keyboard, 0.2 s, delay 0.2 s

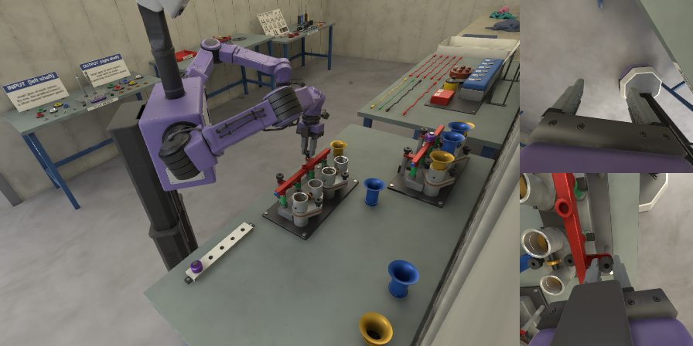R 130 637 992, -10 99 -14, -80 1 60, 25. L 60 612 1322, 0 100 0, -13 0 -99, 78. Base. Camera 781, -6 59 81, 100 10 0

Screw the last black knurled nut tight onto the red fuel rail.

R> i1 l1 z10
